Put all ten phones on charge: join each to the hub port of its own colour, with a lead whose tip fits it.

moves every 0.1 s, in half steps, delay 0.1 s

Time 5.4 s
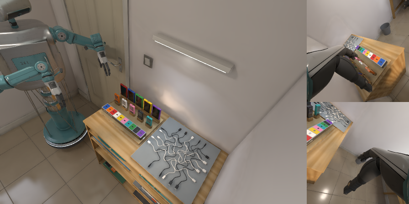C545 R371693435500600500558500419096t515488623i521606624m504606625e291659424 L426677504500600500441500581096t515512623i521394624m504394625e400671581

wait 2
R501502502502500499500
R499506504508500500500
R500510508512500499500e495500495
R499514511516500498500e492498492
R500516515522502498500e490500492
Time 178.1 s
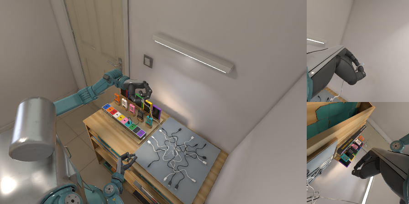C545 R495725360581504559441500581000t515538624i517555625m507543574e504701252 L504615368536527411413545479000t523466608i519447608m506456563e421668425

hold
hold
hold
hold
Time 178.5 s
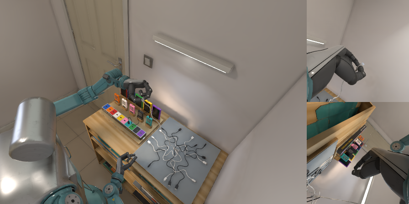C545 R495725361581504559441500581000t515538624i517555625m507543574e504701252 L504614368536527410413546479000t523466608i519447608m506456563e421668425

hold
hold
R500492500e489506491 L498492499e503498493
R500478500501500498500e469508476 L494476498e508490482
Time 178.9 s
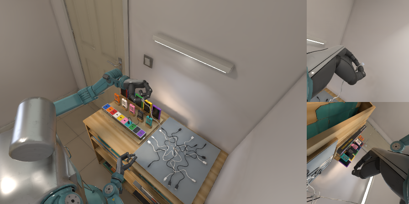C545 R495725361581504559441500581000t515538624i517555625m507543574e504701252 L504614368536527410413546479000t523466608i519447608m506456563e421668425

R498460499e457502469 L495458496e510478472
R498450499e454494470 L497448497t499478484e509466469
R498448499e456490475 L500450500t498479484i504517488m500499500e506462470
R500456500e456490480 L503456503t498482487i503513491m500499499e504464474
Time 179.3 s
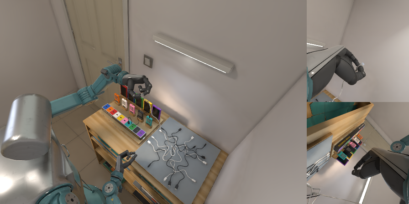C545 R495718361581503559441500581000t515538624i517555625m507543574e496701247 L504606367536527410414546479000t523466608i519447608m506456563e423663419

R502468501e453494483 L503468503t497486491i502510494m500499498e502472475
R502484501e452506485 L503486503t497489493i502507496m500500499e502488479
Re469512491 Lt497489492e503500488
L504502502t497489492i501508495m500500501
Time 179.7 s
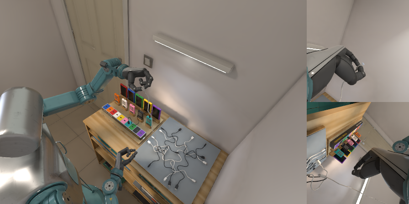C545 R495710361581503559441500581000t515538624i517555625m507543574e486700243 L504599368536527410413546479000t522466608i520446608m506454561e424657414

hold
hold
hold
B501500500
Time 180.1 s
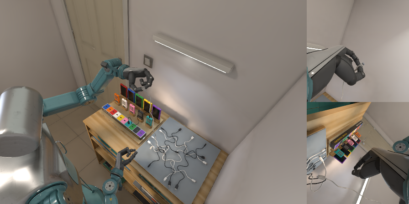C545 R495711361581503559441500581000t515538624i517555625m507543574e485701243 L504600368536527410413545479001t521466608i521446608m506454562e424658414

R500500500 B509497499
B524493498
R506502502499500502500 B536489498
R507504503 B540488498
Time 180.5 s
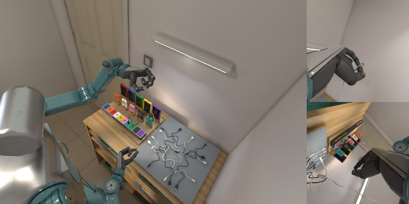C545 R499710362581502559441500581000t515538624i517555625m507543574e489701244 L508599369536527410414546479001t521466608i521446608m506454562e429658415

B533490498
B518495498
hold
hold
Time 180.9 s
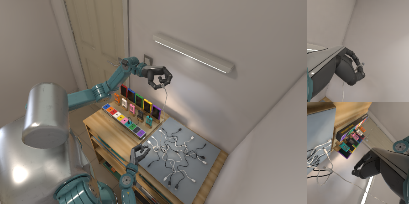C545 R514711367581504558442500581000t515538624i517555625m507543574e503701249 L524600375535527410413545480001t521466608i521446608m506454562e443658421

hold
hold
hold
hold
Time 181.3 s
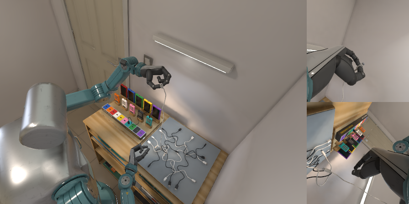C545 R513711367581503558442500581000t515538624i517555625m507543574e502701249 L522600374535527410413545480001t521466608i521446608m506454562e442658421

hold
hold
L507506499
L514512497e499498502
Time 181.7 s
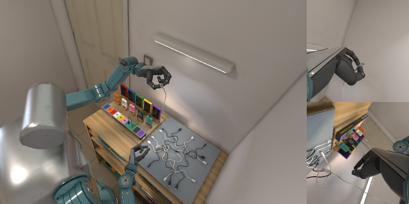C545 R513711367581503558442500581000t515538624i517555625m507543574e502701249 L522600374535527410413546480001t521466608i521446608m506454562e442658420

L526520493e499496504
L535528493e499496502
L547536491e501494498
L554536489500498500500t498488492i499508496e506488491
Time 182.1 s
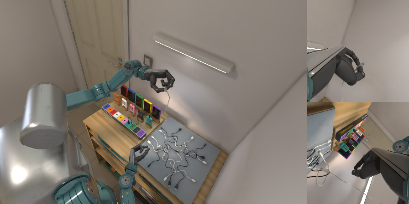C545 R513711367581503558442500581000t515538624i517555625m507543574e502701249 L527604373535527410413545480001t521466608i521446608m506454562e442657421

L552522489e510478485
L543498489e512464481
L531468493e510444480
L519446497e502428484
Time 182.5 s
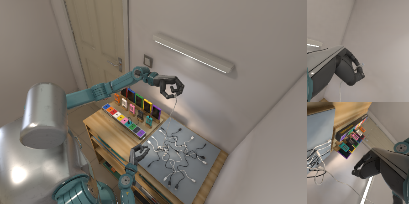C545 R513711367581503558442500581000t515538624i517555625m507543574e502701249 L538608371535527410413545479001t519466607i519446608m506454562e444653418

L507434499e495426485
L502436501e493430484
L500452500e494448487
L500470500e496470488
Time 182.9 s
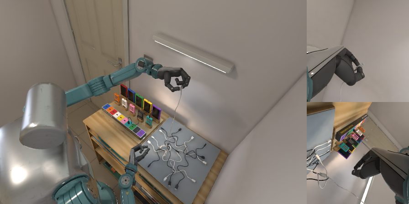C545 R513711367581503558442500581000t515538624i517555625m507543574e502701249 L540596370535527410413545479001t519466607i519446608m506454562e444637414

L500488500e497484497
Le497494501
hold
hold
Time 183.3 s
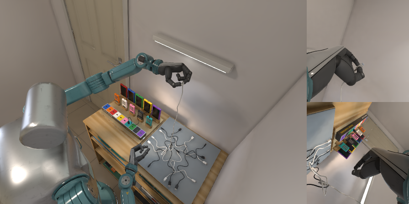C545 R513710367581503558442500581000t515538624i517555625m507543574e502701249 L540592370535527410413545479001t519466607i519446608m506454562e444633413

hold
hold
hold
hold
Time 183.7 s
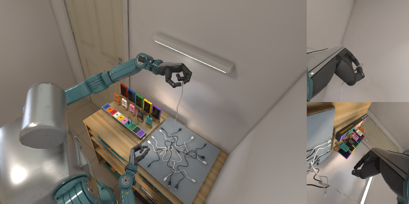C545 R513711367581503558442500581000t515538624i517555625m507543574e502701249 L540592370536527410413545479001t519466607i519446608m506454562e444633413

hold
hold
hold
hold
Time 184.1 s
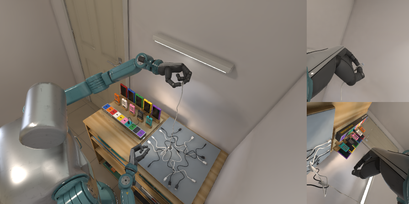C545 R513711367581503558442500581000t515538624i517555625m507543574e502701249 L540592370536527410413545479001t519466607i519446608m506454562e444633413

hold
hold
hold
hold
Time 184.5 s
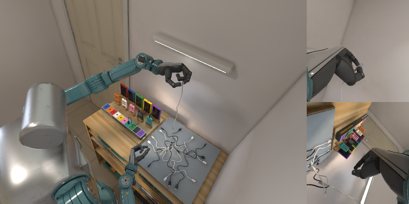C545 R513711367581503558442500581000t515538624i517555625m507543574e502701249 L540592370536527410413545479001t519466607i519446608m506454562e444633413

hold
hold
hold
hold
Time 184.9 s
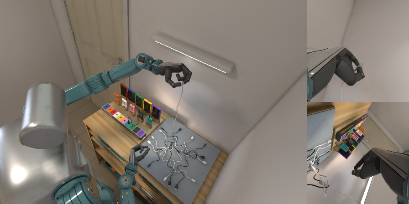C545 R513711367581503558442500581000t515538624i517555625m507543574e502701249 L540592370536527410413545479001t519466607i519446608m506454562e444633413

R509502499t500495500i499506500
R520502497499502502500t500489500i499511500
R537504493496504505500t500487500i499513500
R551506491495506507500
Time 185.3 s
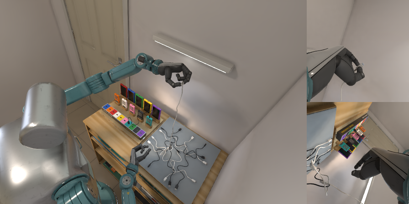C545 R515711367582504558442500582003t515533625i516560625m507543574e502700249 L540592370536527410413545479001t519466607i519446608m506454562e444633413

R567508488494506509500
R577508490494506510500
R577508497494506510500
R569510504494506509500
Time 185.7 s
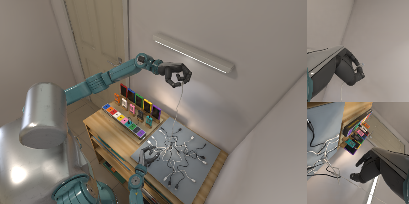C545 R528713365584511554446500584017t515524624i515569625m507543574e506694247 L540592370536527410413545479001t519466607i519446608m506454562e444633413

R558510512494504509500
R547508517494502509500 Lt499488491i501507497
R536506517495500507500
R529506514496500505500
